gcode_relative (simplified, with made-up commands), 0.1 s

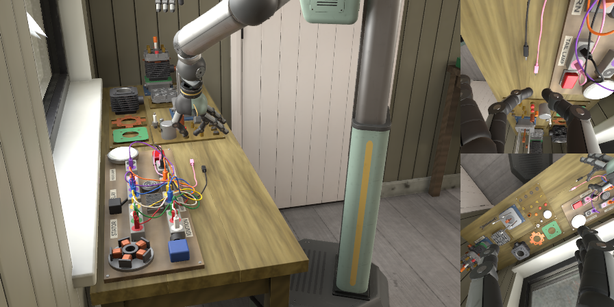R 545 39 455, 0 0 -100, 0 100 0, 126, tips 0 -75 145, 23 74 147, 0 74 147, -23 74 147. L 412 308 125, 15 -30 -94, 90 43 1, 14, tips 0 17 145, 23 -102 129, 0 -15 146, -23 -103 129. Base. Camera -33 1587 686, 22 -88 -43, -97 -24 -1

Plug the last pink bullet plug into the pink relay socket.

T1 G91 G1 X0.5 Y0.2 Z-0.2
T2 G91 G1 X2.6 Y-5.1 Z-13.6 A0.0 B0.0 C0.0 S13.8
